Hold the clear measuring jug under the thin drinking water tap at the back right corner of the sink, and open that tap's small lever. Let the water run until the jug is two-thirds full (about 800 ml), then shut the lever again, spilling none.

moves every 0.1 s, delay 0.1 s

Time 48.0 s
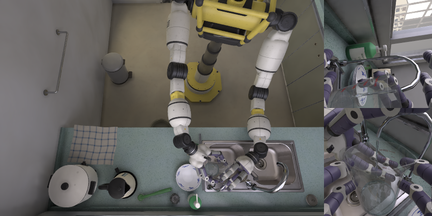C573 R586814237571546446442495419104t530434735i529563734m471561734r471436734e523776400 L591807218421502439489401512202t529617735i529383735m471383734r471617735e686832381

L500500500500501500500
hold
hold
hold
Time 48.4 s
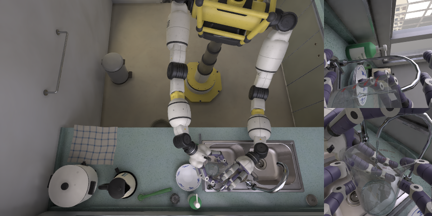C573 R586814237571546446442495419104t530434735i529563734m471561734r471436734e523776400 L591807218420502440489401512202t529617735i529383735m471383734r471617735e686832380

hold
hold
hold
hold
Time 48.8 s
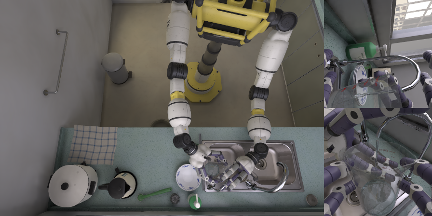C573 R586814237571546446442495419104t530434735i529563734m471561734r471436734e523776400 L591807218420502440489401512202t529617735i529383735m471383734r471617735e686832380

hold
hold
hold
hold
